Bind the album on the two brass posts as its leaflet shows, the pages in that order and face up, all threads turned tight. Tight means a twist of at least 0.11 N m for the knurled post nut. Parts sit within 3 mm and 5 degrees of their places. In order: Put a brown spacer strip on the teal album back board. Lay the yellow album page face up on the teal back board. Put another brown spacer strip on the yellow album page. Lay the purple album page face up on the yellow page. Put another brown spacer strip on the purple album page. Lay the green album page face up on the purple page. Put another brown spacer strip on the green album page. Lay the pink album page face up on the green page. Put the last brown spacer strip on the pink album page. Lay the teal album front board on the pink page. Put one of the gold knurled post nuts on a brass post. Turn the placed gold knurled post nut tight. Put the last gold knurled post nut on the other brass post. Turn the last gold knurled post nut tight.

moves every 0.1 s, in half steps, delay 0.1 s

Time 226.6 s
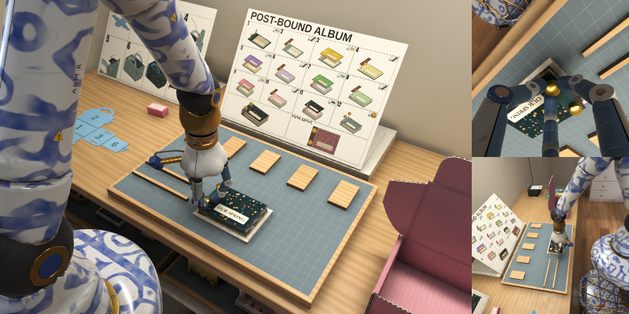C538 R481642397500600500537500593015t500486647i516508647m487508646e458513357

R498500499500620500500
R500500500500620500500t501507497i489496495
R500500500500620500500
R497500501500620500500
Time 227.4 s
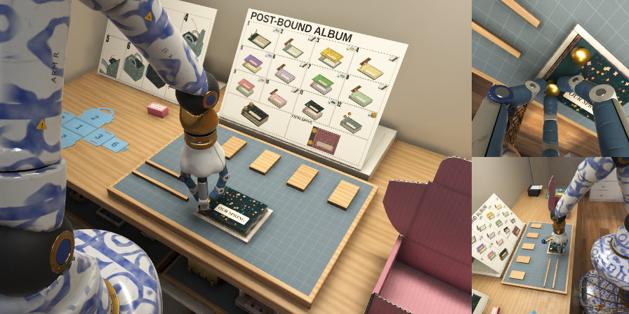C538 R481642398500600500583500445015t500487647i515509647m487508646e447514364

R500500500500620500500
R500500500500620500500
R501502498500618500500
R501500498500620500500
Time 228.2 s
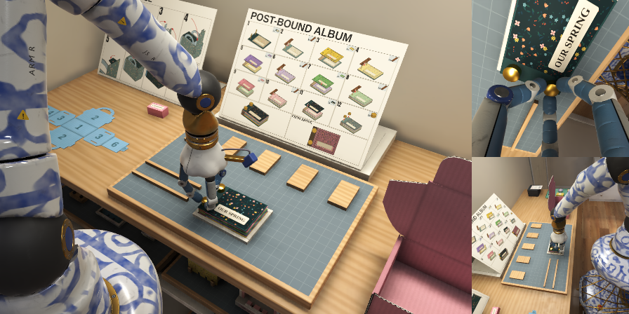C538 R481642398499600500429500430015t500486647i514509647m486507647e435518373

R501500498500526500500
Rm508497496
hold
Rt500505498i494496497m507497497
Rt500502499i498499499m502499499e490506506
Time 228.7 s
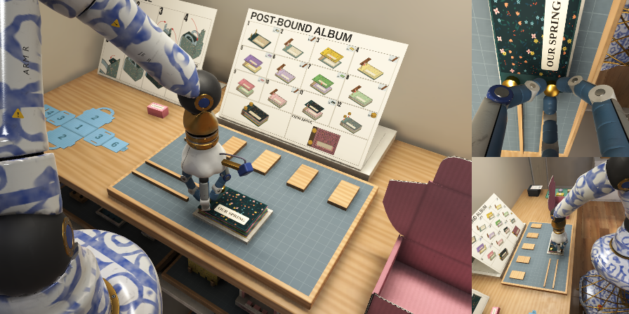C538 R481643398500600500416500446015t500486647i514509647m486508647e431520375

Rt500499500i501500500m499500500
R498500499t500499500i501501500m499500500
Rt500498500i501501500m498501500
Rt500498500i502501500m498501500
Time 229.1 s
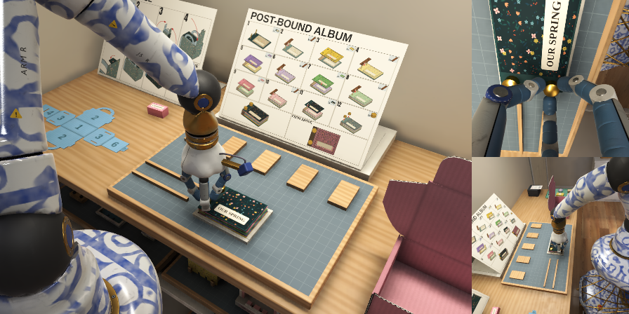C538 R481643398500600500416500446018t500484647i516509647m484508647e430521376

Rt500493500i505503500m496503500
Rt500493500m496503500
Ri503501500
hold
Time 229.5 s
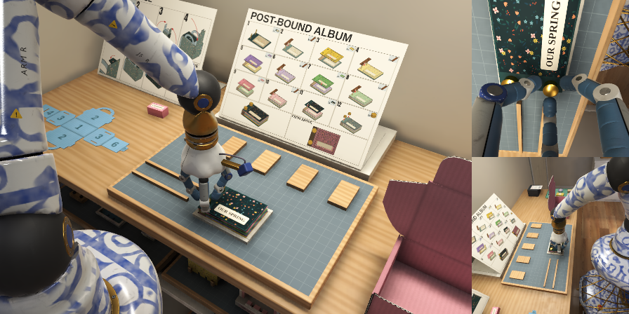C538 R481643398500600500416500446028t500478647i519512647m481510647e430521376

R500498500500494500500e495502504
R501498498500468500500e497500501
R499500497498438499500
R499500497498412499500
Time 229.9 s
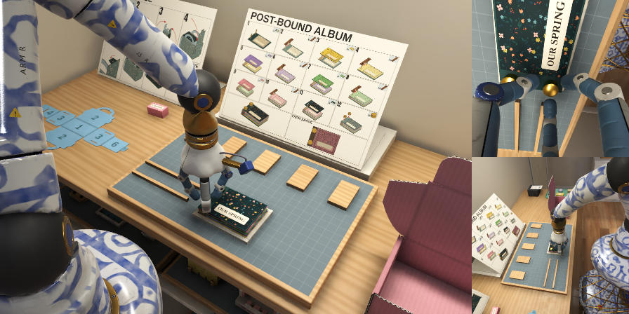C538 R481642398500600500422500438031t500476647i520512647m480511647e429521376

R498498499500394500500e539476471
R501498498500386500500
R500498500500384500500
R499500502500384500500
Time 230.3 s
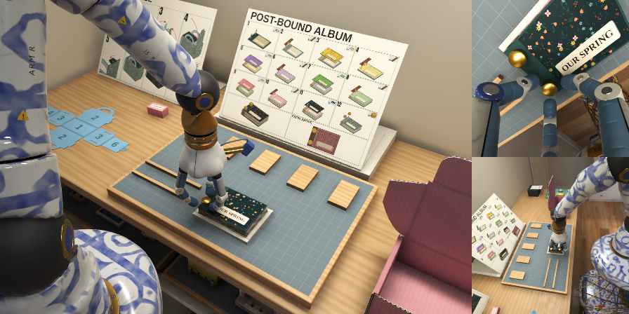C538 R481642397500600499484499401031t500476647i520512647m479511647e436517371

R501500503500384500500
R502500501500386500500
R502498501499386502500
R502498501499386502500
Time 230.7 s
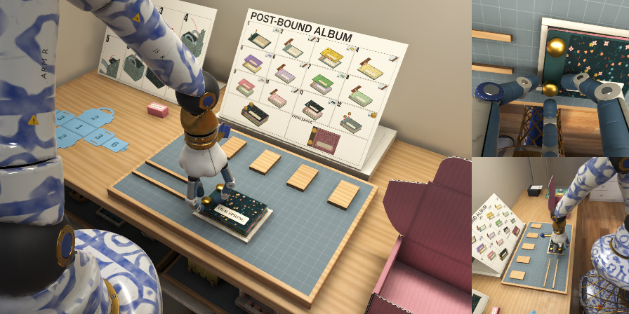C538 R481642398500600500564500423031t500476647i520512647m479511647e443515367

R502500501500384500500
R499500502500384500500
R499500502500386500500
R502500501500386500500
